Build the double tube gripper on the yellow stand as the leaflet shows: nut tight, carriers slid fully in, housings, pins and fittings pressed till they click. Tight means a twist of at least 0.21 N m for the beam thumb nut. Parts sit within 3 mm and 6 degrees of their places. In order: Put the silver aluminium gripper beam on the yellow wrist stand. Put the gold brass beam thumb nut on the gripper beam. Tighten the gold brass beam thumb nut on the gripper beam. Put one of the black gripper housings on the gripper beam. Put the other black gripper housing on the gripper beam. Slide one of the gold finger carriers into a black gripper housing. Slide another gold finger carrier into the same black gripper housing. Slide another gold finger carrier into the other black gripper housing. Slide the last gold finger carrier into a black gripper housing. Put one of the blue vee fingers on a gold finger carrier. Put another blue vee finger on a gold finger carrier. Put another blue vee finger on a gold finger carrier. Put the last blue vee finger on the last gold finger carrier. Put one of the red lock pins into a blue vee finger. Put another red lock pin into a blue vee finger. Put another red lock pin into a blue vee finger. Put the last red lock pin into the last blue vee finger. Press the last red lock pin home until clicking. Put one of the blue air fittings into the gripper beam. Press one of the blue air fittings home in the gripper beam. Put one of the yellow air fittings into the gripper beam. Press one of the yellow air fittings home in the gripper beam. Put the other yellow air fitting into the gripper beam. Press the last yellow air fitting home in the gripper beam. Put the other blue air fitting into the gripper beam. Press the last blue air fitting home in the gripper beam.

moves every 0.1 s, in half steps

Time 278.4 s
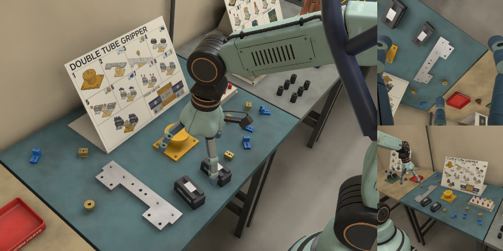C543 R519653393499600500440500420142t500418647i571541647m429541647e594557363

hold
B502502500
B507508500
B514516500
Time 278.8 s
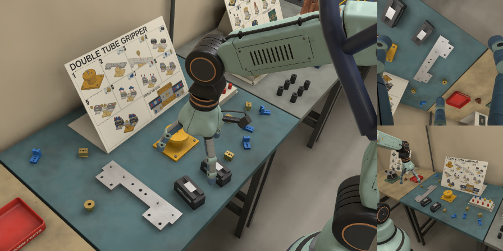C543 R518653393499600500440500420142t500418647i571541647m429541647e592557362

B520524500
B524529500
B526531500
B526531500
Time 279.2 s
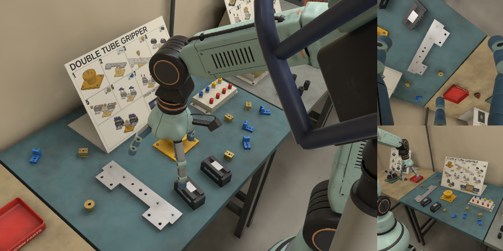C543 R500653389499600500440500420142t500418647i571541647m429541647e577557359

B524528500
B520524500
B514518500
B507509500
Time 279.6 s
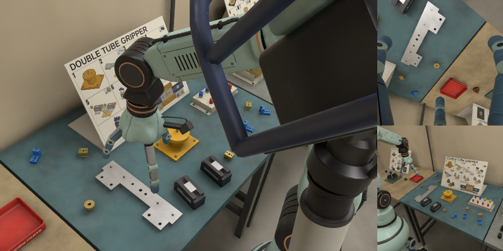C543 R488654386500600500440500420142t500418647i571541647m429541647e564557355

hold
hold
hold
hold
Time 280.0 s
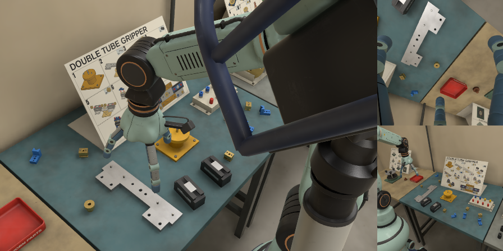C543 R489653386499600500440500420142t500418647i571541647m429541647e563557355

hold
hold
hold
R499514509500516500500t500512500i490494500m510494500
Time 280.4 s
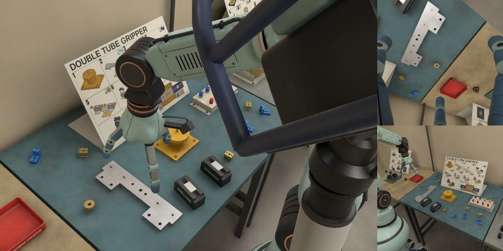C543 R489654386499600500439500421142t500419647i570541647m430541647e563557355

R497530518500536500500
R498542526500562500500t500511499i491495499m509495499
R497548530500582500500t500507499i491495499m509495499
R498550532500592500500t500506500i490495500m510495500
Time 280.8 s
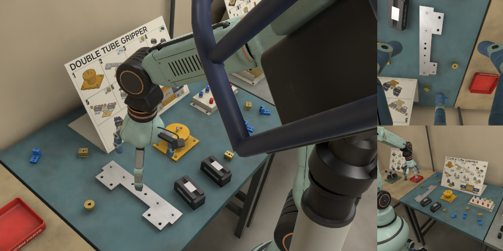C543 R488662391499600500412500452119t500432646i558534647m442534647e558558358

R497548530500594500500t500505500i490494500m510494500
R498546528500598500500t500506500i489494500m511494500
R498542526502598499500t500507500i490494500m510494500
R497540524502600499500t500508500i490494500m510494500
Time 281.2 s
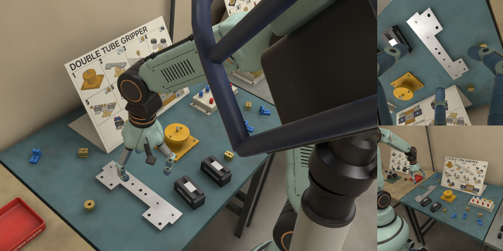C543 R487673398500600500405500532091t500441647i544526647m456526647e550560363

R497540524500598500500t500508500i496497500m504497500
R499542523500598500500t500509500i496497500m504497500
R497540524502598499500t500509500i497498500m503498500
R497540524502598499500t500504500i499500500m501500500
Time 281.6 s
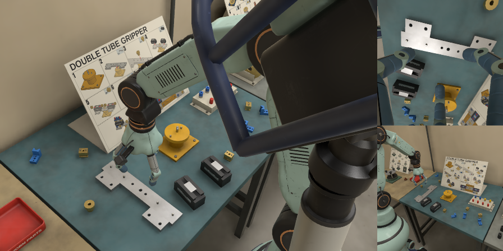C543 R487682403500600500452500588076t500452647i539522647m461522647e544563367

R499542523502598499500t500508499i485492497m515492497
R500546525502598499500t500504500i499500500m501500500
R498548526500598500500t500511499i489493498m511493498
R496552527500594500500t500500501i506503501m494503501
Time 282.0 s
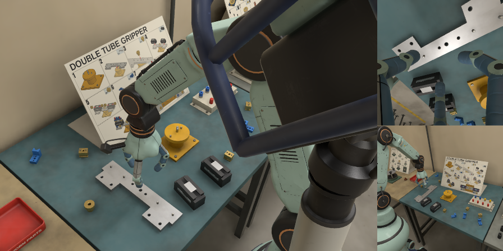C543 R487691408501600499514501599063t500458646i533519646m467519646e537567373

R496552527503586501500
R498546520503566501500
R501534510502544499500t500498500
R501518504500522500500
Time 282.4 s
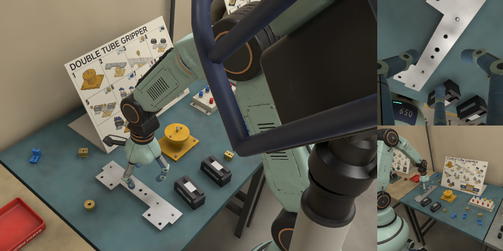C543 R486701412500600500561500579070t500457647i537521646m463521646e532572379

hold
R500502500
hold
R500502500
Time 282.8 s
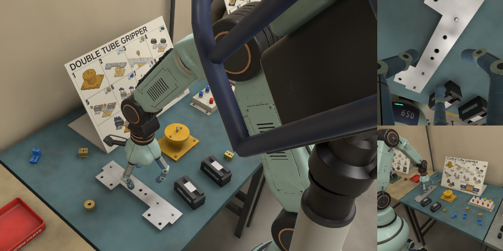C543 R486702413500600500563500578071t500456647i538522646m462522646e531572379

R499512503
R499528503502498499500
R499540503
R498546501
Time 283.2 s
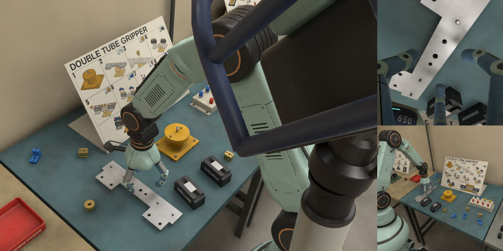C543 R486708413500600500562500578071t500456647i538522646m462522646e528575382

R498542501
R500532500
R500516500
hold
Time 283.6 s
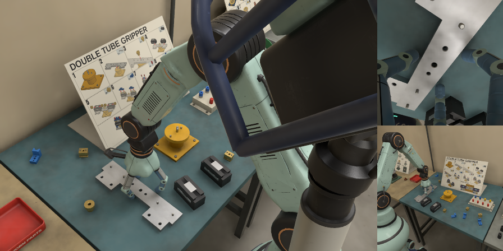C543 R486714413500600500562500578071t500456647i538522646m462522646e524579384

hold
R500500500
R500504500
R501510502
R501512502
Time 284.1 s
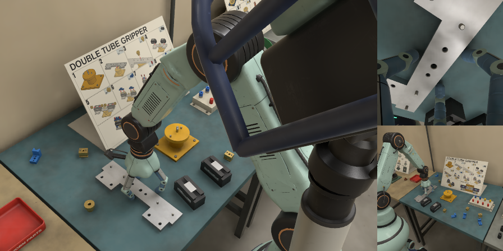C543 R486715413500600500562500578071t500456647i538522646m462522646e524579385

R500510500
R500510500
R500500500
hold
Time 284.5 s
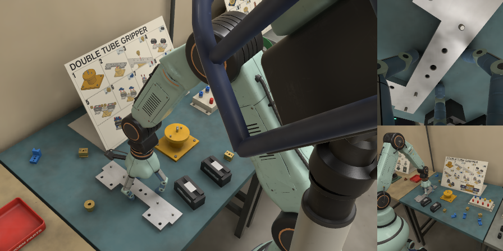C543 R485715413500600501562500578072t500456647i538522646m462522646e524580385

hold
R502500499
hold
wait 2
R500502500t500506500i495498500m505497500
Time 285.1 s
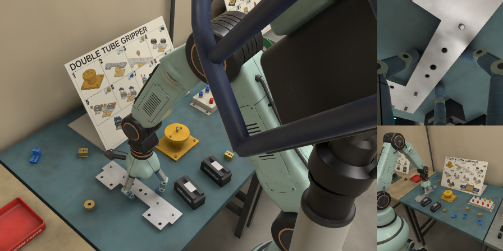C543 R486716413500600501562500578072t500456647i538522646m462522646e524580385

Rt500512500i490494500m510494500
Rt500512500i490494500m510494500
Rt500500499i490494500m510495500
Rt500504498i498498499m502498499
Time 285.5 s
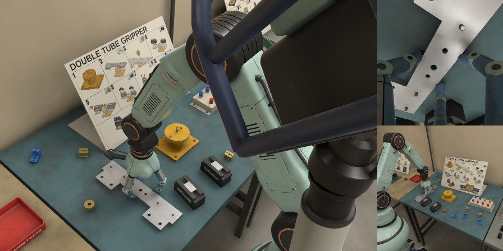C543 R486715413500600500562500578056t500462647i530519647m471518647e524579385

Rt500511497i493494497m507494497
Rt500518496i487491495m511491495
Rt500518495i486490495m512490495
Rt500519495i489488495m511488495
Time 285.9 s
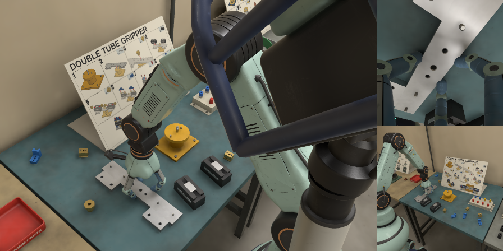C543 R486716413500600500562500578048t500463647i524518645m476517645e524580385

Rt500518495i494488496
Ri496488497m506487496
Ri496487497
hold
R500500500i497487497m505486496
R499488498
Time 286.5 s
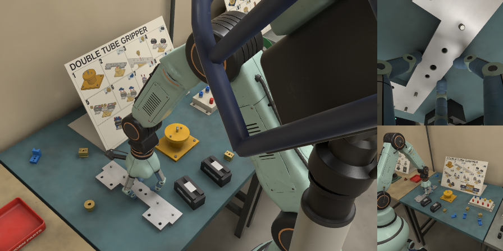C543 R486715413500600500562500578047t500462647i523517645m477516645e524580385

R500472500500498500500i498486497m504486496
R501450502500490500500
R502432506500478500500i490492495m510491495
R505420515498464501500
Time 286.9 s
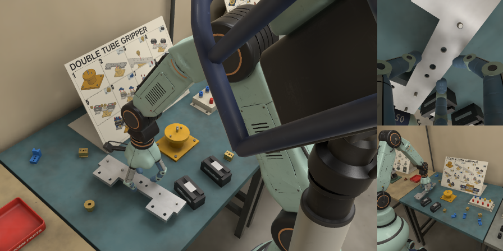C543 R486704414500600500552500585046t500461647i522516644m479516644e529575382

R508418525498456501500
R510422537498450501500i493490497m506491497
R513432548500446500500
R516446558500442500500i496490497m504490497
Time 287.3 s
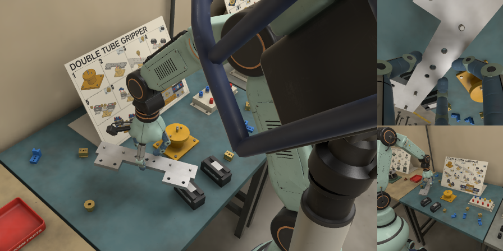C543 R489689423500600500516500599043t500462647i520517644m481516644e537569379

R518456563498440501500
R520468569497440499500i496489497m504489497
R521478571499442498500
R522488575500442500500
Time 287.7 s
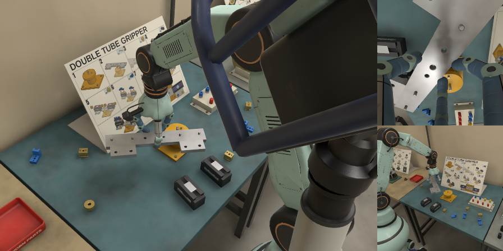C543 R493683438500600500472500596043t500462647i520517644m481516644e539570383

R522494577500442500500i497488497
R522502577500444500500
R523508579500446500500
R523516579500450500500i497488497m503488497
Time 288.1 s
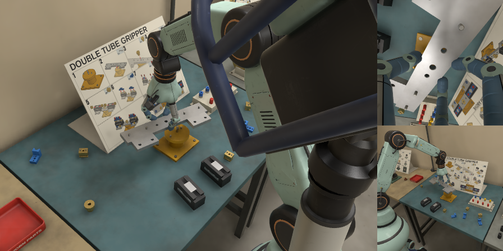C543 R497684453500600500439500580043t500462647i520516644m481516644e538575392

R523522572500456500500
R517524553500470500500
R510522532500482500500
R504512513502492499500i498488497m502488497
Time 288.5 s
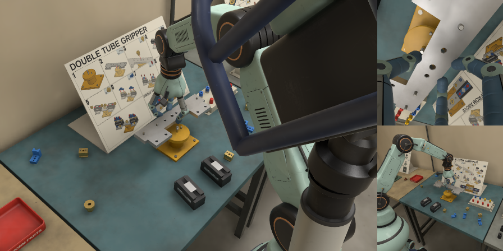C543 R501690466500600499422501562043t500462647i520516644m481516644e538581401

hold
hold
hold
Ri499487498m501488498
R501500497
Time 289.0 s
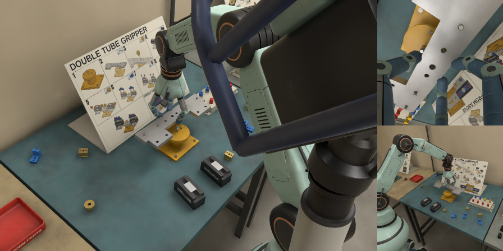C543 R501690466500600500421500562043t500461647i520516644m481515644e537582401

R504502494
R508502493499500498500
R509502495
R509502495
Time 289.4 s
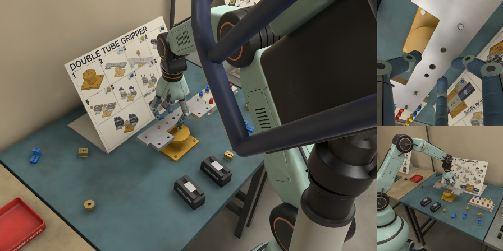C543 R503691465501600500421501562043t500461647i521515644m481515644e538581401

R508502493499498498500m500488498
R506502494
R506502494499500498500
R508502493
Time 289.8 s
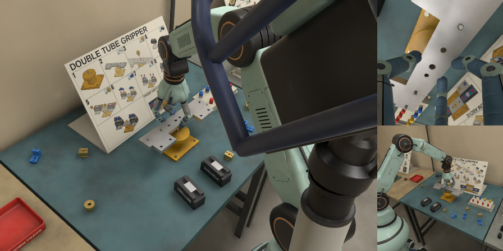C543 R504693464501600500421501561044t500461647i521515644m481515644e538581400

R508504493
R508504493499500498500t500520494i500487497m499488498
R507502496
R503504497
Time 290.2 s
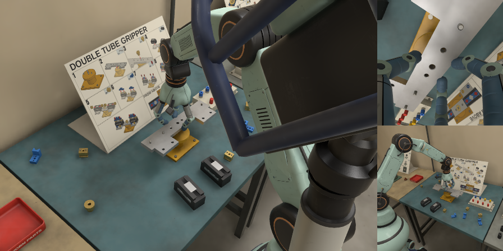C543 R506694462502600500421502561044t500461647i521515644m481515644e538580400

R502506499
R502508499
R500508500
R499510498
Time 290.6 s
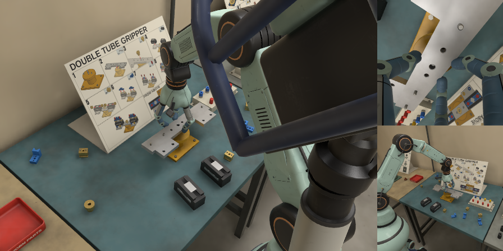C543 R506696462502600500421502561044t500461647i521515644m481515644e538581401

R500508500
R500508500
R500508500
R500508500
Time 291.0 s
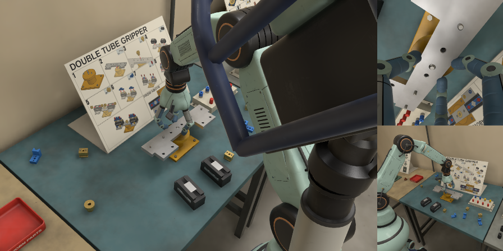C543 R506699462502600500421502561044t500461647i521515644m481515644e537582402

R500508500
R502508499
R502508499
hold
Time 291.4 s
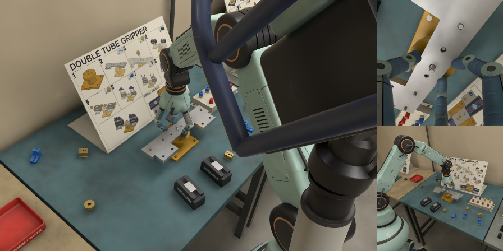C543 R506701462502600500421502562043t500461647i521515644m481515644e537583403

R500496500
hold
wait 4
R502500499t500514497i498495499m501495499
Rt500503500i500498500m500498500
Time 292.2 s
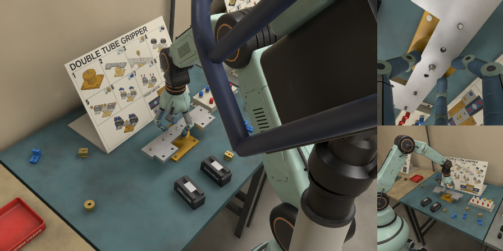C543 R506701462502600500421502561044t500461647i521516644m481516644e537583403

R500498500t500498500i501500500m498500500
R500494500t500496500i504501500m496501500
R500488500t500494499i509504500m491504500
R499480496i513505501m485505501
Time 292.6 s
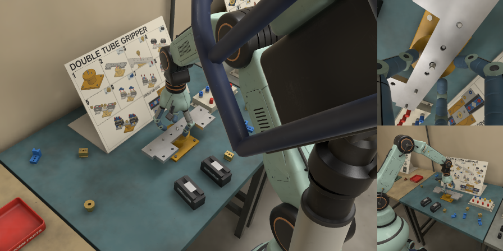C543 R506699462502600500421502561056t500455647i526518645m476518644e537583402

R486474481t500500499i511503502m488504502
R469470462t500507500i498496502m501496502
R448476437t500512500i492494501m508494501
R433488416501498502500t500512500i490494500
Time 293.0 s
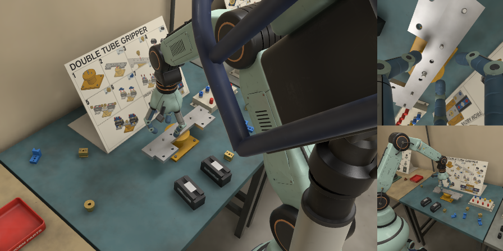C543 R500694454502600500421502561055t500461647i529517647m471517646e536578396

R426498406t500512500i496497500m504497500
R426504406t500505500i496498500m503498500
R427510408t500505500
R424512407t500503499i496498499m503498499
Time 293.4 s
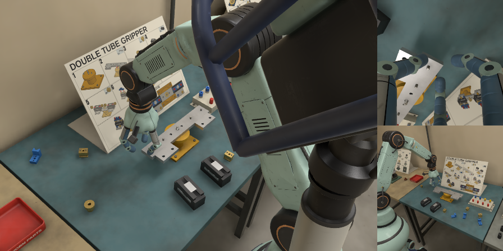C543 R481695431502600501421501561038t500472647i523514647m477514646e531576387

R424514407499498503500t500508498i491495497m509495497
R427516408t500503499i497498499m503498499
R427520408t500507498i492495497m508495497
R427522410t500497501i505502502m496502502
